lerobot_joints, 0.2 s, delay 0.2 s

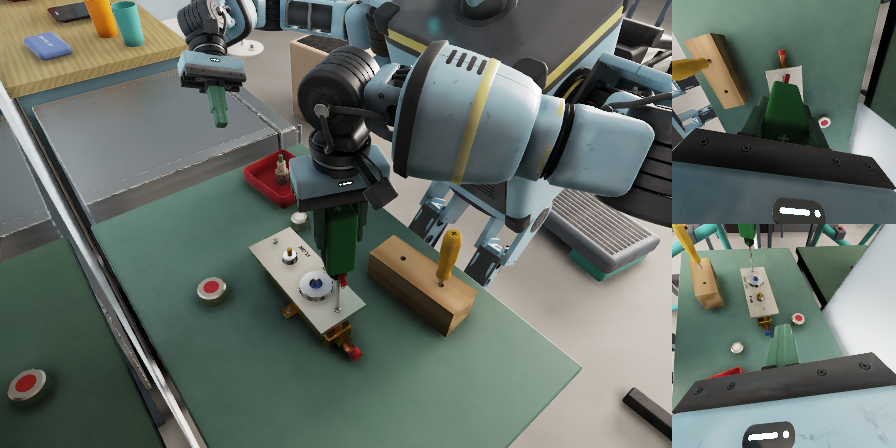R joints 99 72 -63 114 -61 53 -55, 494 -225 1098, 31 77 -55, 94 -15 31, 0. L joints 140 29 -101 93 113 -92 131, 503 135 1098, -1 1 -100, 93 -36 -1, 42. Torso joints 429. Base. Camera 767 456 1517, -45 -56 -69, -79 61 2
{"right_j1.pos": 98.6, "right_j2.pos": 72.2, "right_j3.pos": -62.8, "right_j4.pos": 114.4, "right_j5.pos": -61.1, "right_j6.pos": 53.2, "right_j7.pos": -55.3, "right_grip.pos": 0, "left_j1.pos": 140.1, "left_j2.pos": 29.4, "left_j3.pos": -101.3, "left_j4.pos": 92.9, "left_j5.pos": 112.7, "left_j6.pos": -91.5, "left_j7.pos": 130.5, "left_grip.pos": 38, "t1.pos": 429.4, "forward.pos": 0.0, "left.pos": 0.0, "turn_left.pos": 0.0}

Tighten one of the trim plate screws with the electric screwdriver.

{"right_j1.pos": 100.4, "right_j2.pos": 72.4, "right_j3.pos": -65.3, "right_j4.pos": 114.2, "right_j5.pos": -60.4, "right_j6.pos": 52.6, "right_j7.pos": -55.9, "right_grip.pos": 0, "left_j1.pos": 142.7, "left_j2.pos": 21.9, "left_j3.pos": -99.7, "left_j4.pos": 85.5, "left_j5.pos": 116.7, "left_j6.pos": -94.0, "left_j7.pos": 130.5, "left_grip.pos": 27, "t1.pos": 430.2, "forward.pos": 0.1, "left.pos": 0.0, "turn_left.pos": 0.0}
